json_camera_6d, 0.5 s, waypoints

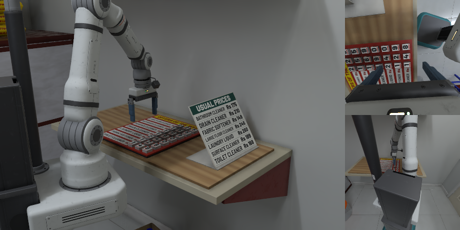R -118 0 1507, 2 95 32, -69 24 -68, 110. Base. Camera 1501, -1 -95 -31
{"arm": {"position": [-0.118, 0.000, 1.507], "rotation": [0.721, 0.207, -0.661, -0.693, 0.239, -0.680], "gripper": 0.110}, "base": [0.000, 0.000, 0.000]}

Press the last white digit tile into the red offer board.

{"done": true}
